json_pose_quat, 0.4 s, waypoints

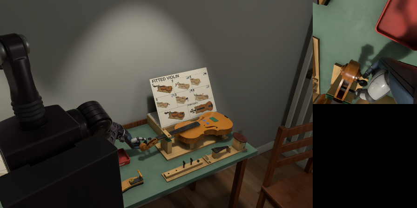R 316 -547 70, -50 -86 -8, 14 2 -99, 16, tips 12 20 104, 12 59 105, 6 38 56, -8 35 51, -19 34 46. Base. Camera -533 97 903, 66 -57 -49, -66 -75 -1
{"arm": {"position": [0.316, -0.547, 0.070], "rotation": [0.138, -0.229, -0.699, 0.663], "gripper": 0.016, "thumb": [0.012, 0.020, 0.104], "index": [0.012, 0.059, 0.105], "middle": [0.006, 0.038, 0.056], "ring": [-0.008, 0.035, 0.051], "little": [-0.019, 0.034, 0.046]}, "base": [0.000, 0.000, 0.000]}

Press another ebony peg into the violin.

{"arm": {"position": [0.320, -0.548, 0.071], "thumb": [0.012, 0.019, 0.105], "middle": [0.006, 0.037, 0.062], "ring": [-0.008, 0.034, 0.055], "little": [-0.018, 0.033, 0.048]}}
